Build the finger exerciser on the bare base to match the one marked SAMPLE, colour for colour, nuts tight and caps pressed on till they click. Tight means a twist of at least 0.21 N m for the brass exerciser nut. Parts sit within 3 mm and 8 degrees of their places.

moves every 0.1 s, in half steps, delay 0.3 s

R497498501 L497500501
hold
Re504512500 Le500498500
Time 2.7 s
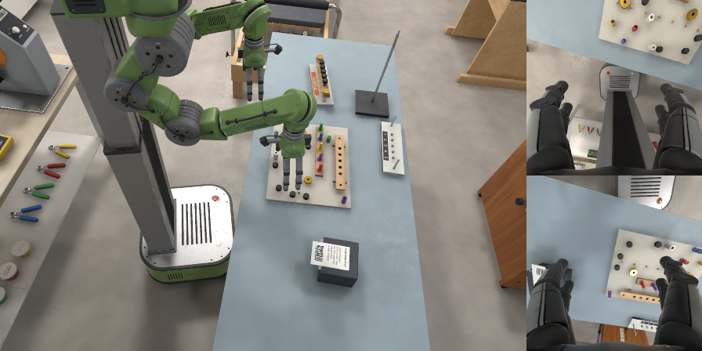C555 R533734423500600500487500599126t518426647i518574647m482574647r482426647e459694428 L505720502500600500513500401126t518574647i518426647m482426647r482574647e437682528

R500500500
R500500500
L500498500
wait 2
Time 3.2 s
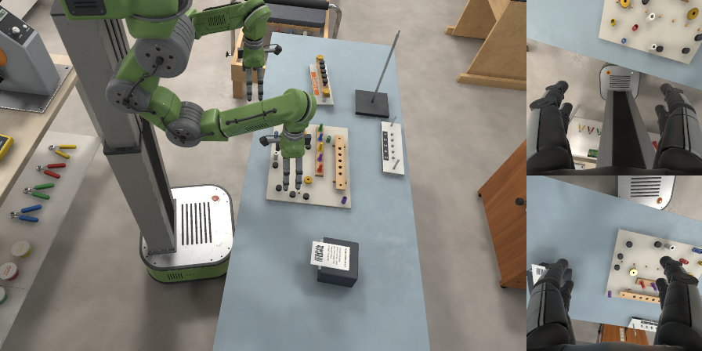C555 R533734423500600500487500599126t518426647i518574647m482574647r482426647e460696428 L504721502500600500513500401126t518574647i518426647m482426647r482574647e437682529

hold
B500501497
B499503489
B498505479
B497508470
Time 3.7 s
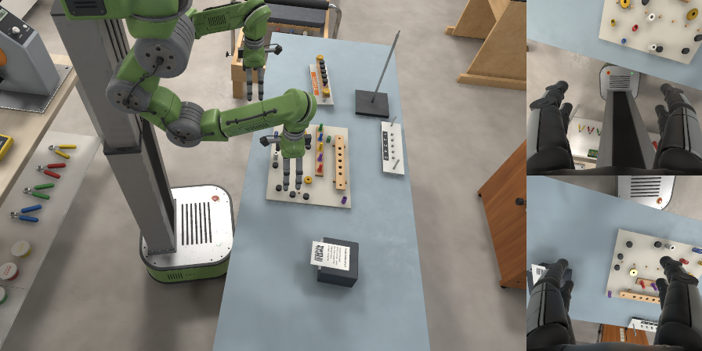C555 R533734423500600500487500599126t518426647i518574647m482574647r482426647e460696428 L505720502500600500513500401126t518574647i518426647m482426647r482574647e437682528

B496510462
B495512454
B495514446
B495516439
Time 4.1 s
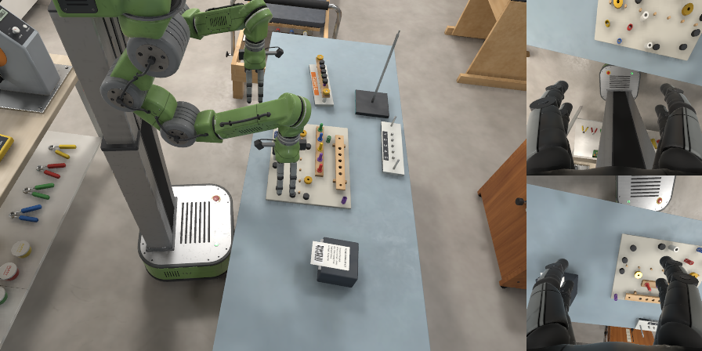C555 R528734418500600500494500600126t518426647i518574647m482574647r482426647e456696428 L505721498500600500506500400126t518574647i518426647m482426647r482574647e439682530

B494518433
B494519428
B494520424
B494521421
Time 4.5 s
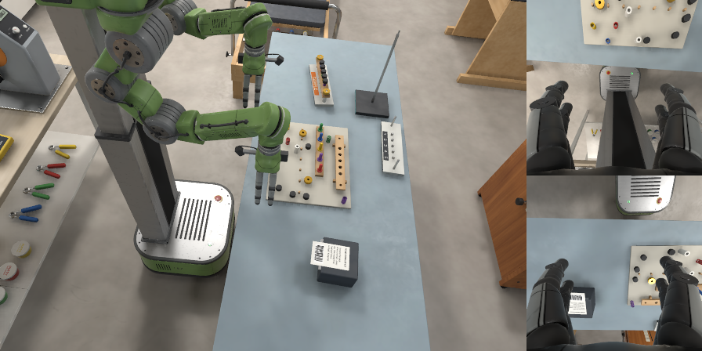C555 R514734409500600500511500599126t518426647i518574647m482574647r482426647e446696430 L505720492500600500489500401126t518574647i518426647m482426647r482574647e445682534

B493522419
B493522417
B493521418
B493521419
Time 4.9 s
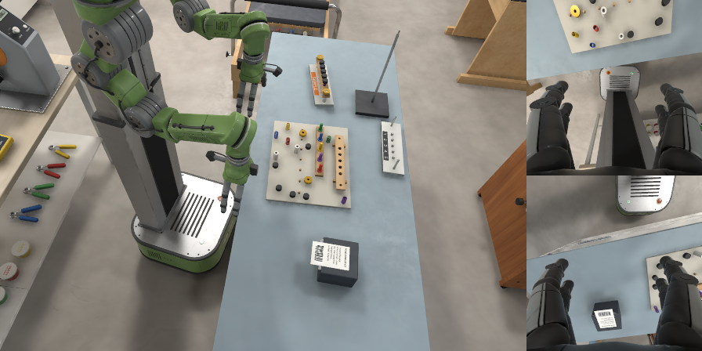C555 R493734400500600500534500594126t518426647i518574647m482574647r482426647e432696436 L504720482500600500467500406126t518574647i518426647m482426647r482574647e454682537

B493521421
B494520425
B494519429
B494517434
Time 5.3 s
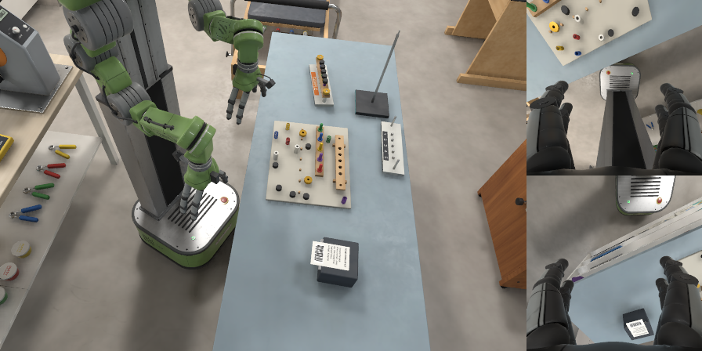C555 R469734396500600500556500583126t518426647i518574647m482574647r482426647e419696446 L500720473500600500445500417126t518574647i518426647m482426647r482574647e465682538

B494516440
B495514447
B496512455
B497509463
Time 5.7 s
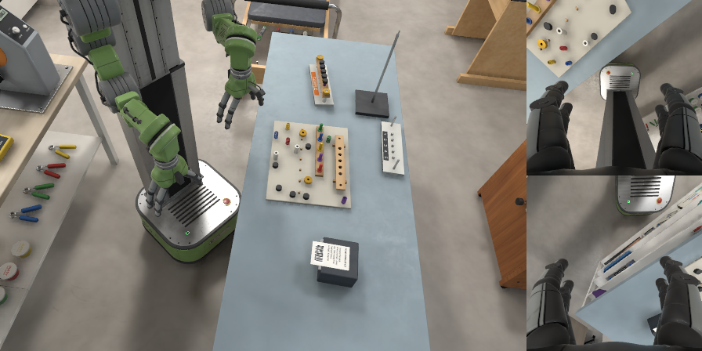C555 R449734397500600500572500570126t518426647i518574647m482574647r482426647e410696457 L495720467500600500428500430126t518574647i518426647m482426647r482574647e475682537

B498507472
B498505481
B499503491
hold
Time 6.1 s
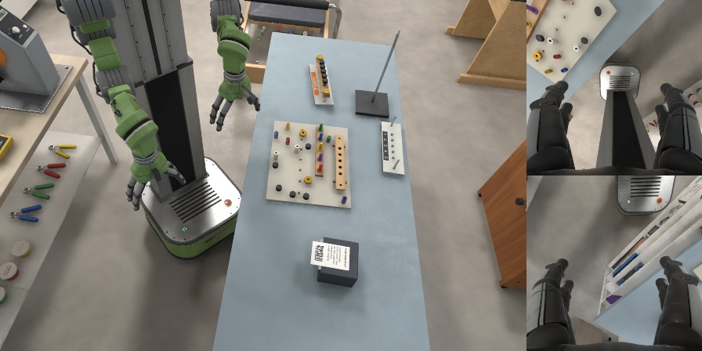C555 R436734400500600500581500559126t518426647i518574647m482574647r482426647e405696466 L491720463500600500420500441126t518574647i518426647m482426647r482574647e482682535

hold
R501500498 L504500500t500499500i500501500m500501500r500499500
R509502480e501498498 L529500493497494498500t500495500i500505500m500505500r500495500e499512490
R517502461 L559502485496490495500e498522478
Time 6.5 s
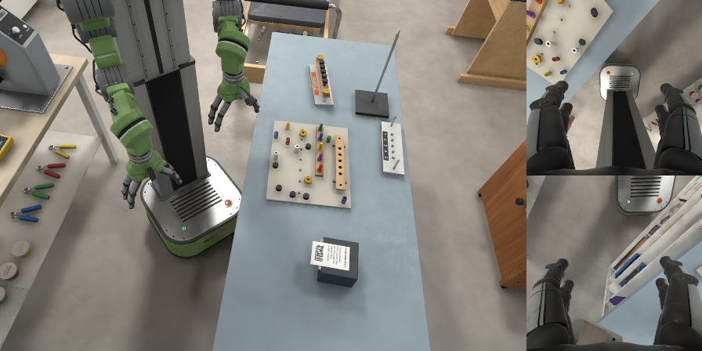C555 R435734401500600500582500558126t518426647i518574647m482574647r482426647e404696467 L491720462500600500419500442126t518574647i518426647m482426647r482574647e482682535

R521500455e513494473 L585504479494486494500t500495500i500505500m500505500r500495500e502524469
R520498461e516488463 L602504475492482493500t500497500i500504500m500504500r500496500e502512480
R513498477e509492480 L608502476492480491500t500497500i500505500m500505500r500495500
L608502480492482491500t500497500i500504500m500504500r500496500
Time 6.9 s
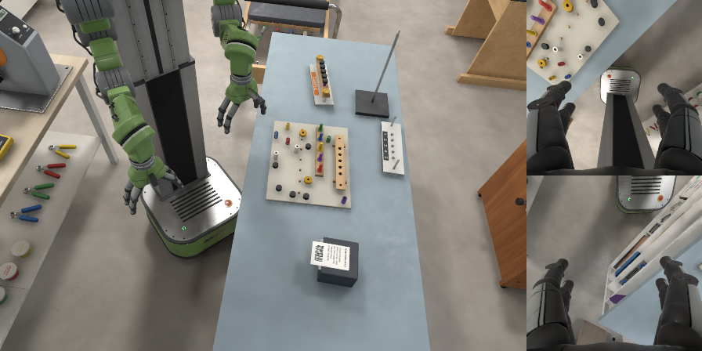C555 R437734395500600500581500558126t518426647i518574647m482574647r482426647e406695463 L499721460501600498422500438123t518569647i518431647m482431647r482569647e482684532

L607502485490482490500t500497500i500504500m500504500r500496500
L607502489491482488500t500497500i500504500m500504500r500496500
L609502495493482489500t500497500i500504500m500504500r500496500
L609504498493482489500t500497500i500504500m500504500r500496500
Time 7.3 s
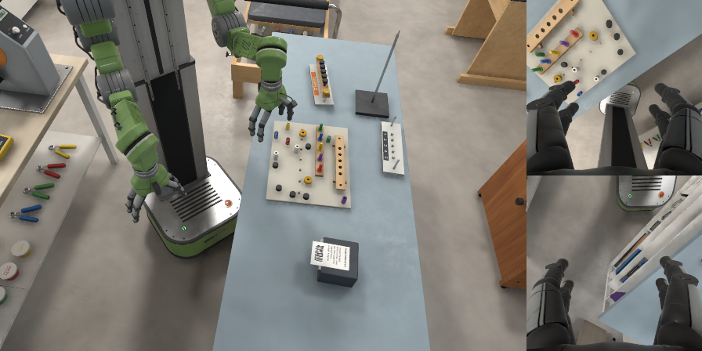C555 R439734391500600500582500558126t518426647i518574647m482574647r482426647e408693458 L523722454507599492431499428113t518565647i518436647m482436647r482564647e485686524

L610504500493482489500t500497500i500504500m500504500r500496500
L609502506493482487500t500497500i500504500m500504500r500496500
L609502514493484487500t500497500i500504500m500504500r500496500
L607502519493484489500t500497500i500504500m500504500r500496500
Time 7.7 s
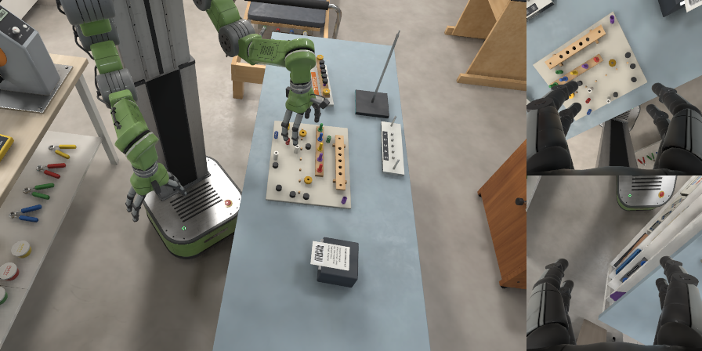C555 R439734391500600500582500558126t518426647i518574647m482574647r482426647e408693458 L547723453515598489441500419104t518561647i518441647m482441647r482559647e491689517

L606502523494484490500t500496500i500504500m500504500r500496500
L606502528495484488500t500496500i500504500m500504500r500496500
L604502531495486488500t500496500i500504500m500504500r500495500
L602502535494486490500t500497500i500505500m500505500r500495500
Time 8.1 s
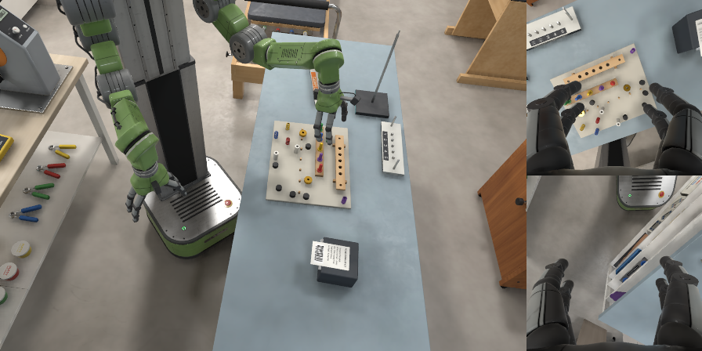C555 R439734391500600500582500558126t518426647i518574647m482574647r482426647e408693458 L571724455523596487452500412096t518557647i518445647m482445647r482555647e501690512

L602502539496486491500t500497500i500505500m500505500r500495500
L599502544497486489500t500497500i500505500m500505500r500495500
L597500548497488489500t500496500i500505500m500505500r500495500
L597500548497488489500t500496500i500505500m500505500r500495500
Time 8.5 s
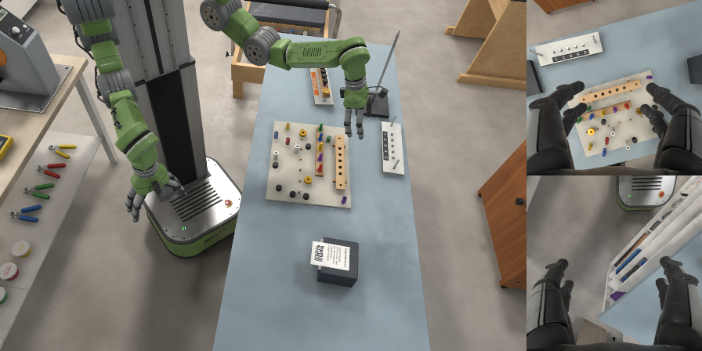C555 R439734391500600500582500558126t518426647i518574647m482574647r482426647e408693458 L594724462530594487462499408087t518553647i518450647m482450647r482549647e511690509

L597500548497488489500t500496500i500505500m500505500r500495500
L597502548497486489500t500496500i500505500m500505500r500495500
L597502548498486492500t500496500i500505500m500505500r500495500
L597500548498488492500t500496500i500505500m500505500r500495500
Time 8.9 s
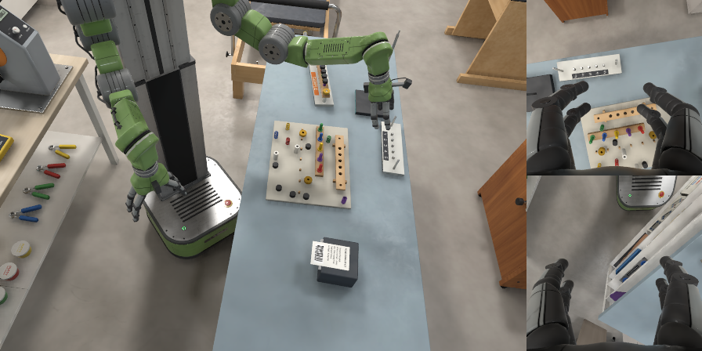C555 R439734391500600500582500558126t518426647i518574647m482574647r482426647e408693458 L619725473538592489471500404075t518548647i518457647m482457647r482543647e526687509

L595500547497488489500t500496500i500505500m500505500r500495500
L589504546497488489500t500495500i500505500m500505500r500495500
L565514535498492492500t500495500i500505500m500505500r500495500
L538522519499494493500t500495500i500505500m500505500r500495500
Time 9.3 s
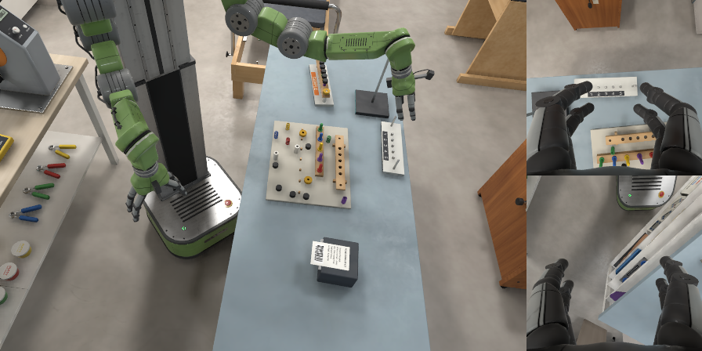C555 R440734391500600500582500558126t518426647i518574647m482574647r482426647e408693458 L640726484543590491481500402065t518543647i518462647m482462647r482538647e540681511

R496500500 L512518507t500495500i500505500m500505500r500495500
L500504500t500495500i500505500m500505500r500495500
Lt500495500i500505500m500505500r500495500e504510498
Lt500495500i500505500m500505500r500495500
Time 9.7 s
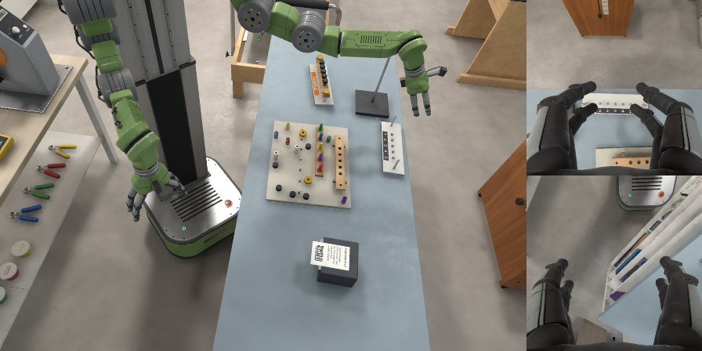C555 R440734391500600500582500558126t518426647i518574647m482574647r482426647e408693458 L651730489547588493486500401053t518537647i518468647m482468647r482532647e546678512

Lt500495500i500505500m500505500r500495500
Lt500494500i500505500m500505500r500495500
Lt500494500i500505500m500505500r500495500
L496498500t500494500i500505500m500505500r500495500
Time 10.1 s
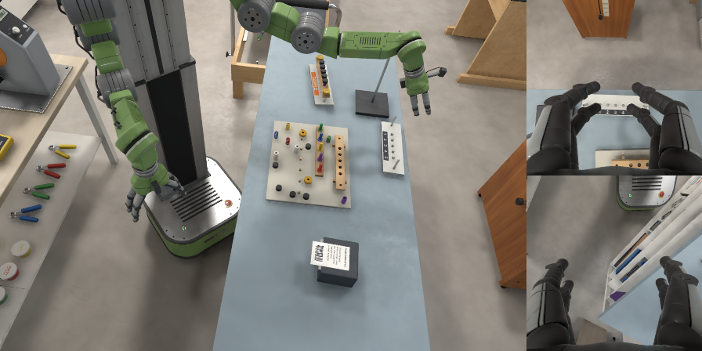C555 R439734391500600500582500558126t518426647i518574647m482574647r482426647e408693458 L651730489548588493486500401043t518532647i518473647m482473647r482527647e546678512

R495500502 L494496499t500494500i500505500m500505500r500495500
Lt500494500i500505500m500505500r500495500
Lt500494500i500505500m500505500r500495500
Lt500494500i500505500m500505500r500495500
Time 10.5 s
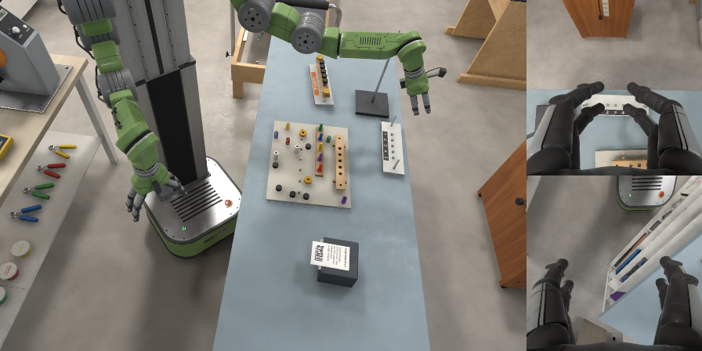C555 R439734391500600500582500558126t518426647i518574647m482574647r482426647e408693458 L651730489548588493486500401029t518524647i518479647m482479647r482521647e546679512

R497498501 Lt500494500i500505500m500505500r500495500
R497500501 L497498501t500494500i500506500m500506500r500495500
R497508501 L497506501t500494500i500506500m500506500r500494500e503510499
R497518501e502508497 L497516501t500494500i500506500m500506500r500494500e503524499
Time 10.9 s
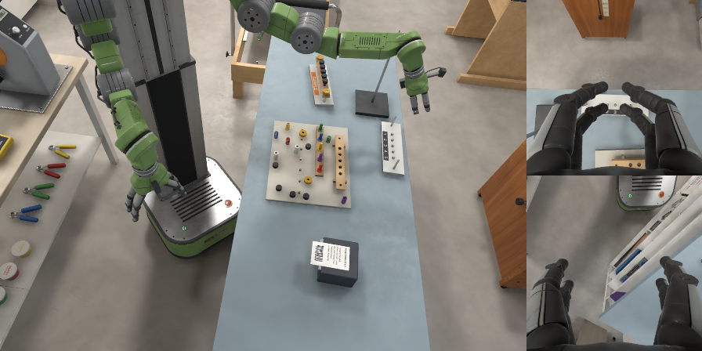C555 R439734391500600500582500558126t518426647i518574647m482574647r482426647e408693458 L651730489548588493486500401016t518516647i518485647m482485647r482515647e546679512

R497530501e501530498 L496530500t500494500i500506500m500506500r500494500e503534499
R497542501e501548498 L497538501t500494500i500506500m500506500r500494500e503542499
R497554501e501556498 L495552502t500497499i500505498m500505498r500495498e501550498
R497558498e501556498 L497556501t500488494i500517491m500517491r500483491e503550499
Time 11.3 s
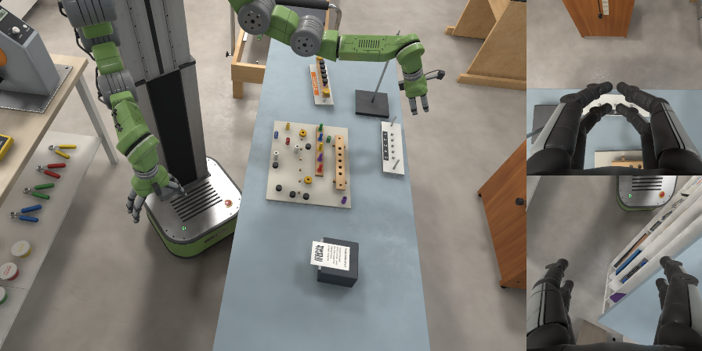C555 R439737391500600500582500558126t518426647i518574647m482574647r482426647e408694459 L651732489548588493486500401003t518510647i518490647m482490647r482509647e546681512

R496556500e501554498 L497556501t500487493i500519490m500519490r500481490e503548499
R497550501e500550500 L497548501t500494498i500508497m500508497r500492497e503546499
R497544501e501544498 L497540501t500497499i500505498m500505498r500495498e503544499
R497540501e501542498 L496538500e503544499
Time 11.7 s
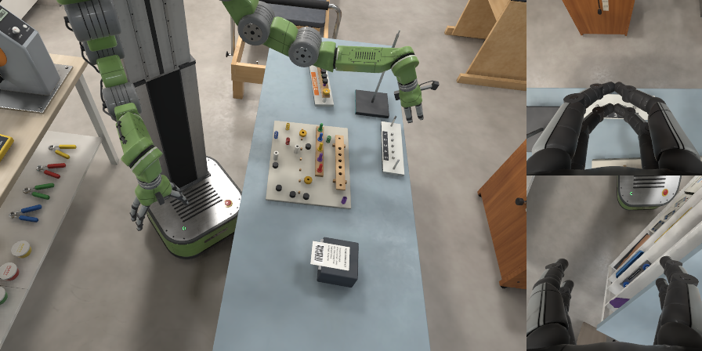C555 R439750391500600500581500558126t518426647i518574647m482574647r482426647e408708459 L651746489547588493486500401000t518505646i518495646m482495646r482505646e546694512

R497542501e501544498 L497538501t500497498i500505498m500505498r500495498e503544499
R497544501e501546498 L497542501e503544499
R497544501e501546498 L497542501t500497498m500505498r500495498e503544499
R497542501e501544498 L497542501e503544499
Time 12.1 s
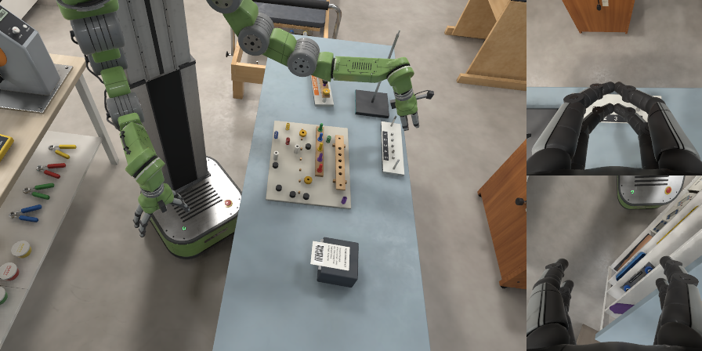C555 R439760391500600500582500558126t518426647i518574647m482574647r482426647e408718459 L651755489547588493486500401000t518506647i518494647m482494647r482506647e546704512

R497540501e501542498 L497540501m500504498e503542499
R497534501e501538498 L497532501i500504498r500496498e503540499
R497522501e502528497 L496518500e503530499
R497510501 L496506500t500497499e503514499
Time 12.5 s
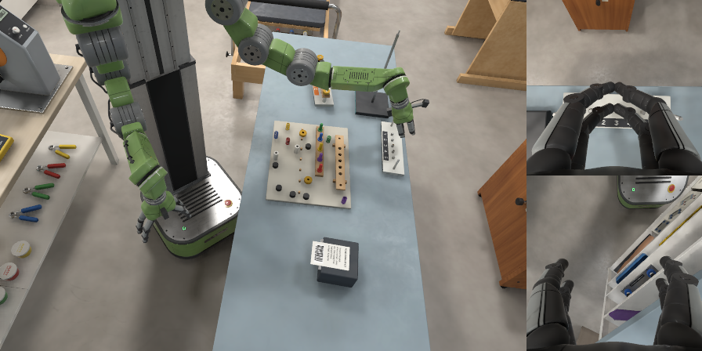C555 R439769391500600500582500558126t518426647i518574647m482574647r482426647e408728459 L651765489547588493486500401000t518507646i518494647m482494647r482506647e546714512

hold
hold
hold
hold
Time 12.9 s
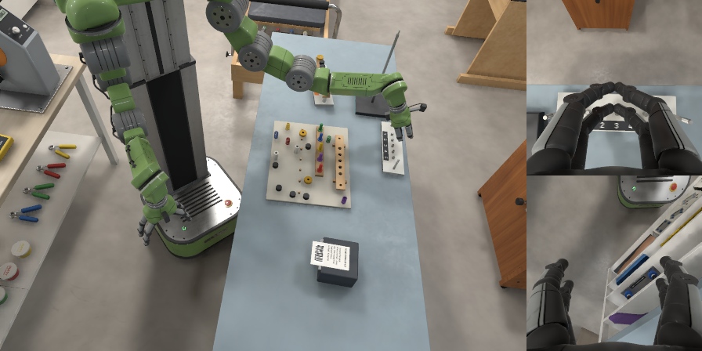C555 R439772391500600500582500558126t518426647i518574647m482574647r482426647e408731458 L650768489548588493486500401000t518507646i518494646m482494646r482506646e546718512

L493514496500502500500
L491530492m500504498
L491538492500502500500t500498498r500496498
L496532495
L497526498
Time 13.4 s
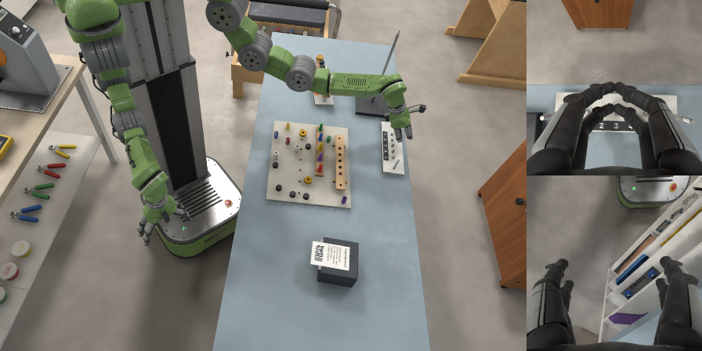C555 R439772391500600500582500558126t518426647i518574647m482574647r482426647e408731458 L650770488547588493485500401000t518507646i518494646m482494646r482506646e546718512

L497518501
L497508501t500497499
hold
Lm500503498r500497498
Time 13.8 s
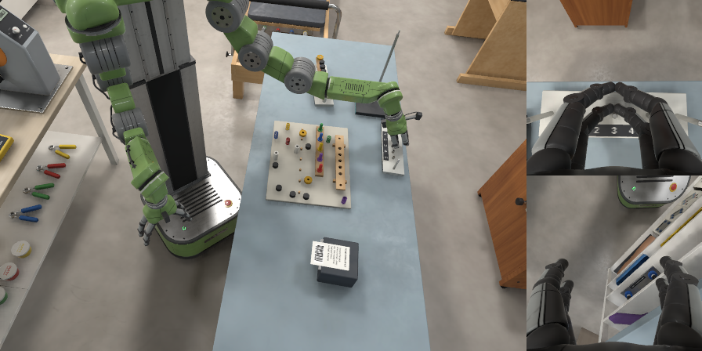C555 R439772391500600500582500558126t518426647i518574647m482574647r482426647e408731458 L650778487547588492484500401000t518507646i518494646m482494646r482506646e545720511

L497498501
hold
L493498501
L488498500
L484498500i500503499
L484498500
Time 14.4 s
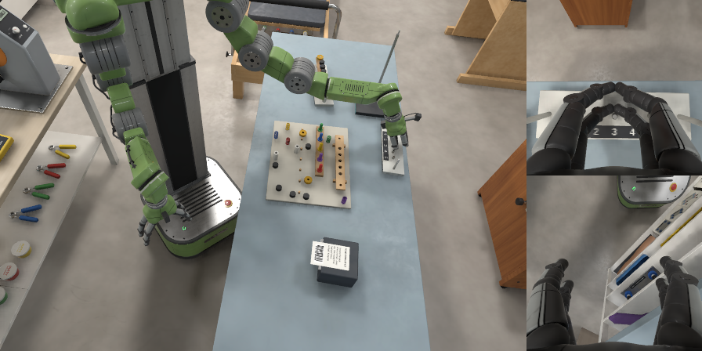C555 R439772391500600500582500558126t518426647i518574647m482574647r482426647e408731458 L649778487547588492484500401000t518507646i518494646m482493646r482507646e545721512

L481500501
L478502502m500504499
L478504502r500495498
L478506502m500506498
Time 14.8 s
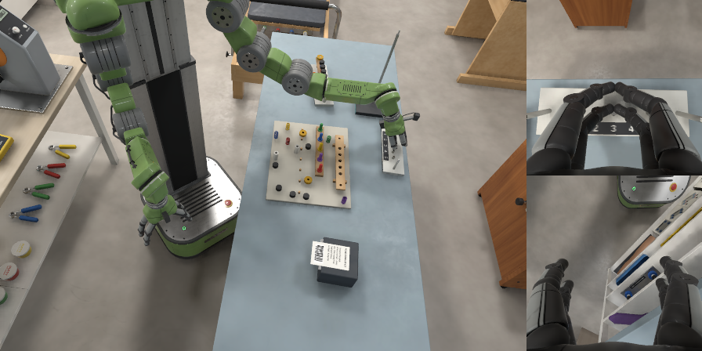C555 R439772391500600500582500558126t518426647i518574647m482574647r482426647e408731458 L648777487548587492484500401000t518507646i518494646m482493646r482507646e543722512

L479506500m500507497r500494498
L484506500t500498499m500507498r500494499
L489502499
L488498500
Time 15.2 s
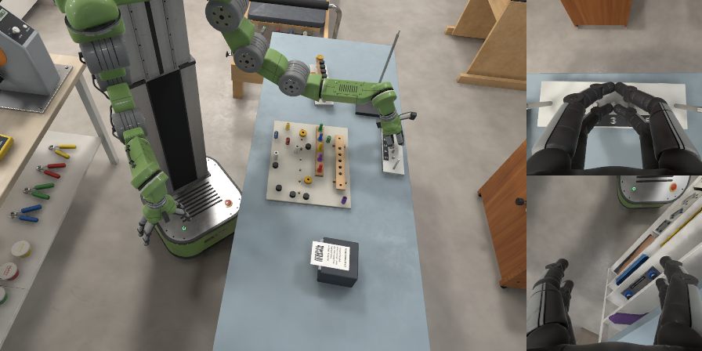C555 R439772391500600500582500558126t518426647i518574647m482574647r482426647e408731458 L644778487548588492484500401000t518507646i518494646m482492646r482506645e540725512

L486500501m500506498
L486500501r500496498
L486500501
L486500501m500505498
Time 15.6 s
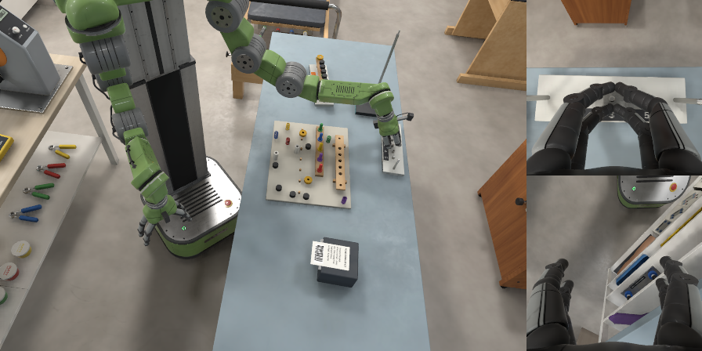C555 R439773391500600500582500558126t518426647i518574647m482574647r482426647e408731458 L642778487547588492484500401000t518507646i518494646m482493647r482506646e538726512

L486500501
L488500500t500497499
L488500500r500496498
L486500501
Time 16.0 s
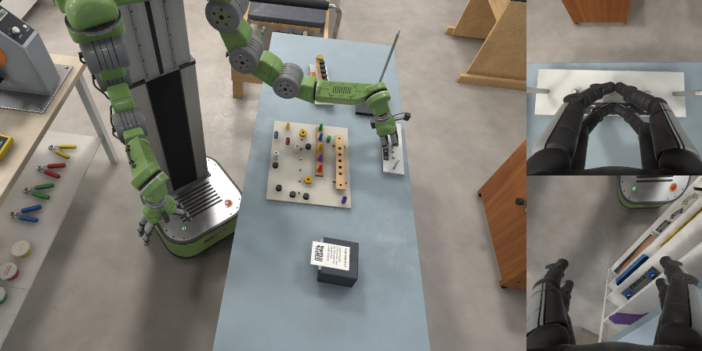C555 R439772391500600500582500558126t518426647i518574647m482574647r482426647e408731458 L639778487547588492484500401000t518507646i518494646m482493647r482506646e536727513

hold
Lm500504498
hold
Lr500497499
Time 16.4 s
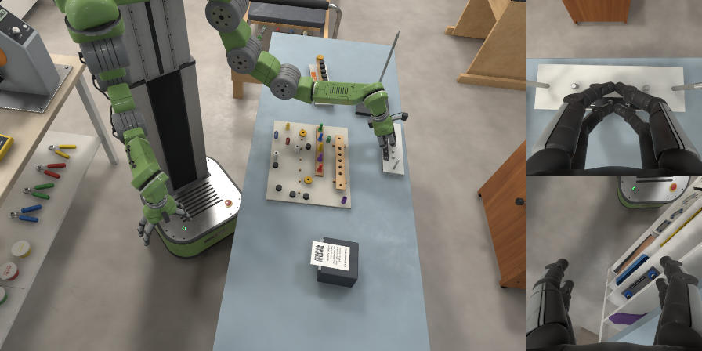C555 R439772391500600500582500558126t518426647i518574647m482574647r482426647e408731458 L637778487547588492484500401000t518507646i518494646m482493646r482506646e534729513

L497494501
L497468501
L498436503r500497498
L493416517
L483416534500496500500t500498499
L472440558501480503500t500502499i500498499m500499499r500502499
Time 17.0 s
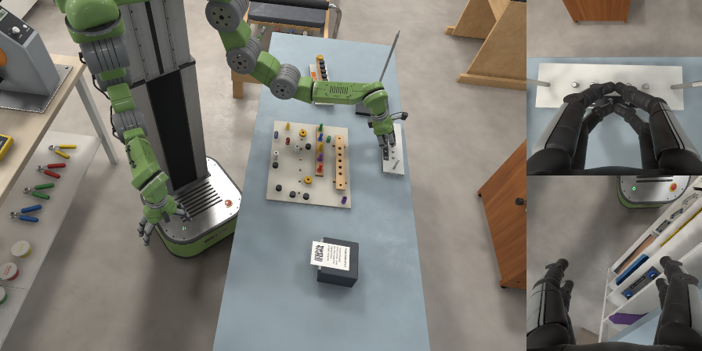C555 R439772391500600500582500558126t518426647i518574647m482574647r482426647e408731458 L637774487547588492484500401000t518507646i518494646m482493646r482506646e534728513

L464466576500464504500t500510500i500490500m500490500r500510501
L458486591500460504500t500514501i500484501m500485501r500516502
L456494599502460504500t500512501m500486501r500514501
L454498602502460504500
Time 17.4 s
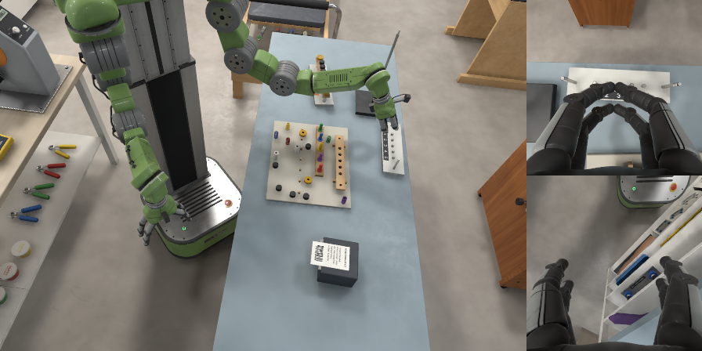C555 R439772391500600500582500558126t518426647i518574647m482574647r482426647e408731458 L634760494548588495490500401000t518508646i518494646m482493646r482507645e532726515

L453496604500460504500i500497500m500497500r500503500
L453496604500460504500
L454498602500462504500t500499500i500501500m500501500r500499500
L454498602500462504500
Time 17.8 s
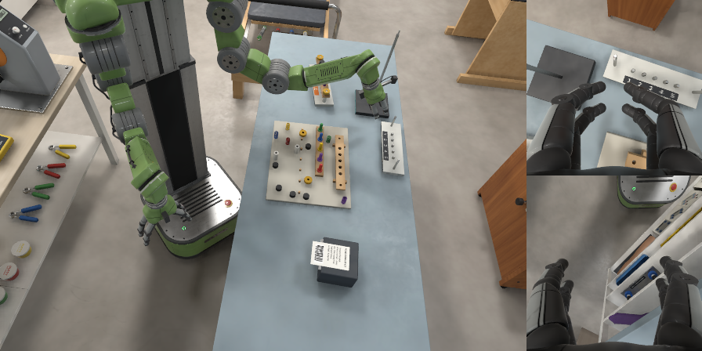C555 R439772391500600500582500558126t518426647i518574647m482574647r482426647e408731458 L625759515545589509519500402026t518521647i518479647m482479647r482521646e525730521

L453498604500460504500i500501500
L453498604500460504500t500499500m500501500r500499500
L453496604501460503500r500499500
L453496604501460503500
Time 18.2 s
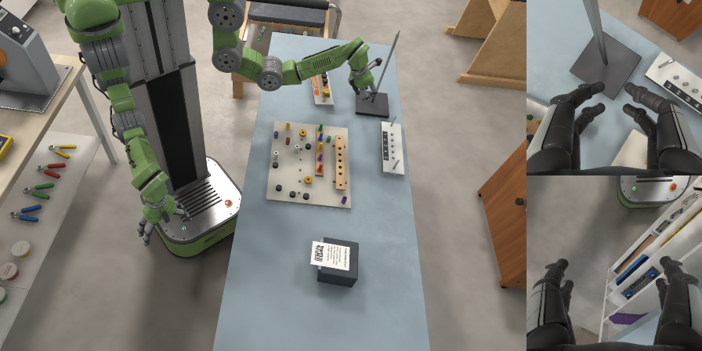C555 R439772391500600500582500558126t518426647i518574647m482574647r482426647e408731458 L614758540538590520549499413026t518521646i518479647m482479647r482521646e519732528

L453496604498460503500
L453498604498462503500
L453498604501462503500
L454496602499462502500
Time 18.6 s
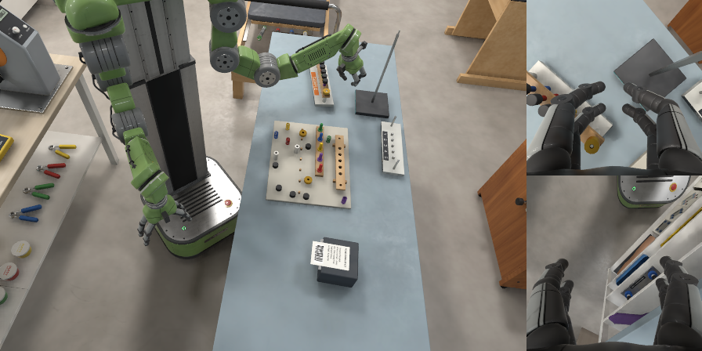C555 R439772391500600500582500558126t518426647i518574647m482574647r482426647e408731458 L605758559530591528569500428025t518520646i518479647m482480647r482521646e516732532

L454496602499460502500
L448496597498454503500
L440496590496448502500
L426496578497454501500
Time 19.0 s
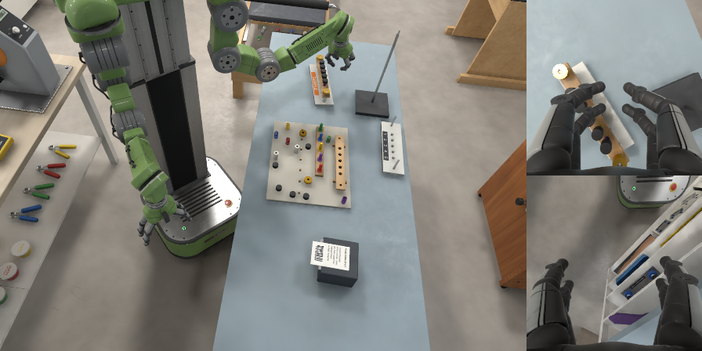C555 R439772391500600500582500558126t518426647i518574647m482574647r482426647e408731458 L594757584519592534588499453025t518520646i518479647m482480647r482520646e516730540

L410496562500464500500
L397496540499466502500
L390496523497464501500
L393502515497462501500
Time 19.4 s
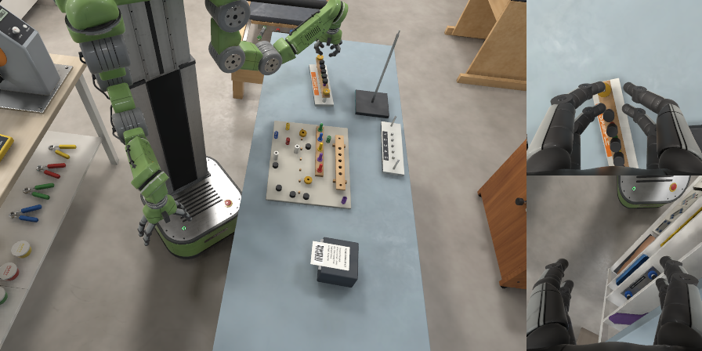C555 R439772391500600500582500558126t518426647i518574647m482574647r482426647e408731458 L582757601507593536598500482025t518520646i518479647m482480647r482520646e516729545

L400512510497462501500
L431530505498474503500
L465544501
L487532499
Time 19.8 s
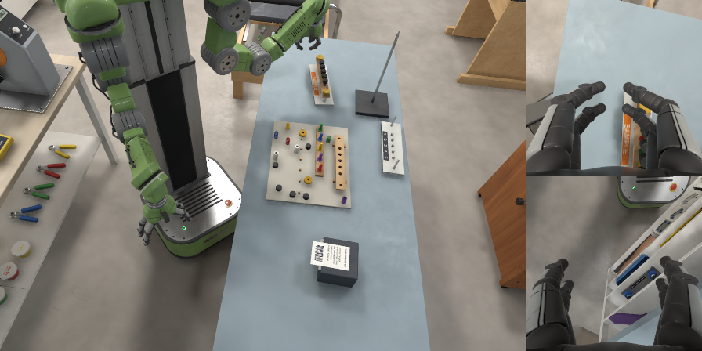C555 R439772391500600500582500558126t518426647i518574647m482574647r482426647e408731458 L560757608498594535600499509025t518520646i518479647m482480647r482520646e505731544

L496512500
hold
hold
hold
